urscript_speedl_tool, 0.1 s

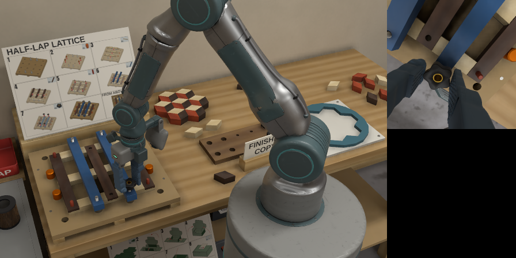R -146 973 1031, -1 100 0, 72 1 69, 39. Base. Camera 1077, 1 60 80, 100 -2 0

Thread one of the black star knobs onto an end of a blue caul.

speedl(in_tool([0.000, 0.003, 0.004, 0.00, 0.00, 0.00]), a=5)
rq_move(171)
set_base([0.000, 0.000, 0.00])
